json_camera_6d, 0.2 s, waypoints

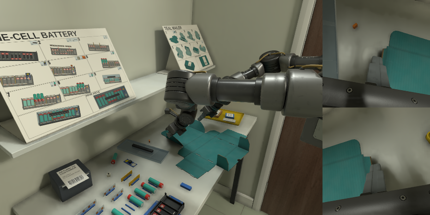R 236 69 1247, -47 59 66, 72 -19 67, 0. L 45 144 1073, -36 55 75, 71 -36 61, 0. Base. Camera 613, 0 -92 -39
{"right": {"position": [0.236, 0.069, 1.247], "rotation": [-0.519, -0.786, 0.335, 0.715, -0.185, 0.674], "gripper": 0.000}, "left": {"position": [0.045, 0.144, 1.073], "rotation": [-0.603, -0.753, 0.262, 0.710, -0.356, 0.608], "gripper": 0.000}, "base": [0.000, 0.000, 0.000]}

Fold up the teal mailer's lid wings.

{"right": {"position": [0.219, 0.081, 1.233], "rotation": [-0.494, -0.784, 0.376, 0.702, -0.104, 0.705], "gripper": 0.000}, "left": {"position": [0.061, 0.142, 1.091], "rotation": [-0.643, -0.726, 0.244, 0.705, -0.438, 0.558], "gripper": 0.000}, "base": [0.000, 0.000, 0.000]}
